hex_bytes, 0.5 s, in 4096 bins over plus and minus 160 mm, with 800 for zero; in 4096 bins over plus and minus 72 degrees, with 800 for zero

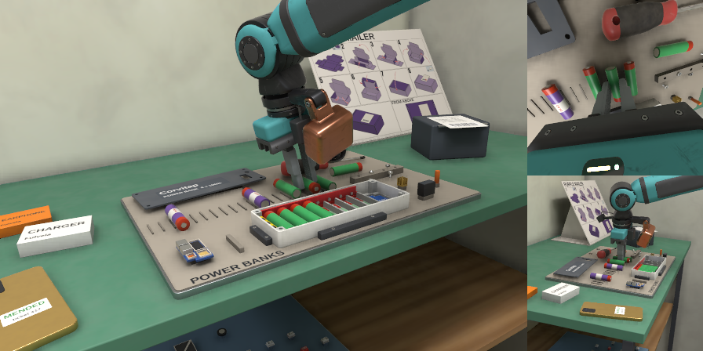R 58 224 644, 21 97 11, 85 -23 46, 16. Camera 1106, -2 32 95, 100 5 0

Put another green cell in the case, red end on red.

7798596168557F3A04FFC
